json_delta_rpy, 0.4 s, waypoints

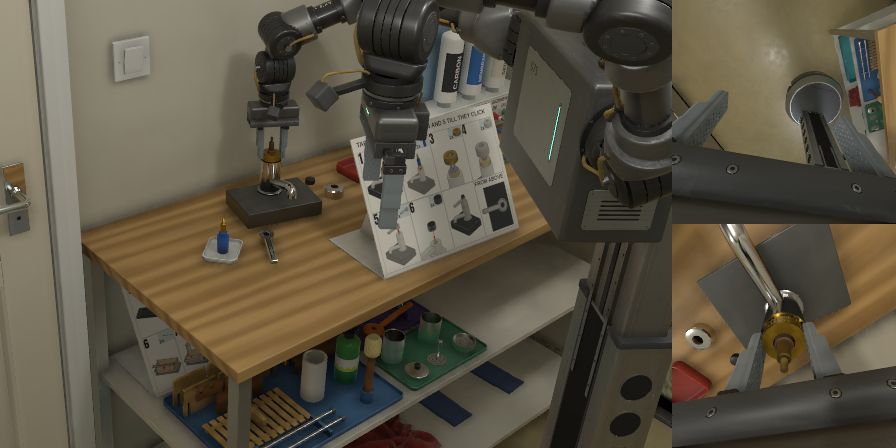R 533 -554 959, 0 0 -100, 99 15 0, 40. L 481 412 1371, 0 0 -100, 0 -100 0, 110. Base. Camera 694 1381 1890, -14 -86 -50, -99 12 8

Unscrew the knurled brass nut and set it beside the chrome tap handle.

{"right": {"position": {"x": 0.3, "y": -1.2, "z": 0.0}, "rotation": {"roll": 0.1, "pitch": 0.0, "yaw": 51.3}, "grip": 0.01}, "left": {"position": {"x": 0.2, "y": -0.6, "z": 0.8}}, "base": {"forward": -0.9, "left": 0.0, "turn_left": 0.0}}
